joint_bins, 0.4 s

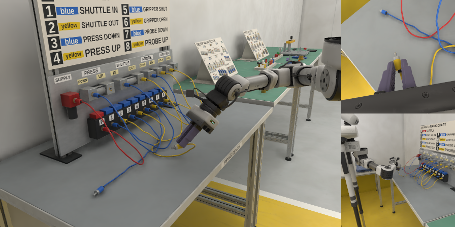R joints 66 81 -96 138 -119 51 26, 653 150 95, 43 56 -70, 79 -61 0, 14. Torso joints 682. Base. Camera 231 880 488, 50 -80 -33, -85 -53 -3

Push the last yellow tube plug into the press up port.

127 136 160 135 122 166 184 0 128 128 128 128
